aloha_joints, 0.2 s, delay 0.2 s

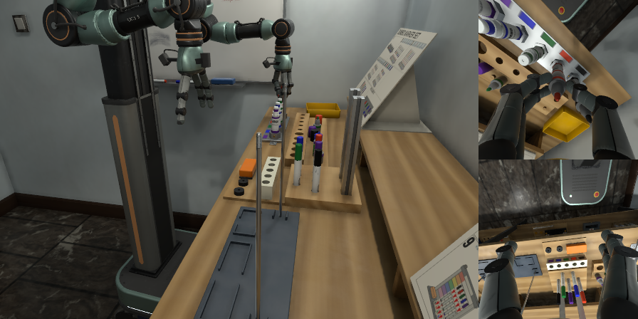R joints -32 2 134 1 -103 -89, 242 -241 998, 0 0 -100, 0 100 0, 126, tips 0 -75 146, 12 74 147, -12 74 147. L joints -11 13 106 13 -94 -44, 355 297 927, 0 0 -100, -68 74 0, 19, tips 0 19 146, 12 -17 146, -12 -17 147. Torso joints 930. Base. Camera 582 -932 1201, -29 87 -41, 95 31 -2
[-0.198, 0.228, 1.850, 0.226, -1.645, -0.765, 0.15, 0.000, 0.019, 0.146, 0.012, -0.017, 0.146, -0.012, -0.017, 0.147, -0.550, 0.029, 2.346, 0.024, -1.797, -1.550, 1.00, 0.000, -0.075, 0.146, 0.012, 0.074, 0.147, -0.012, 0.074, 0.147, 0.930, 0.000, 0.000, 0.000]

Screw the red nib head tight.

[-0.190, 0.226, 1.841, 0.224, -1.647, -1.688, 0.03, 0.000, 0.010, 0.142, 0.012, -0.010, 0.144, -0.012, -0.009, 0.145, -0.550, 0.029, 2.346, 0.024, -1.798, -1.550, 1.00, 0.000, -0.075, 0.146, 0.012, 0.074, 0.147, -0.012, 0.074, 0.147, 0.930, 0.000, 0.000, 0.000]
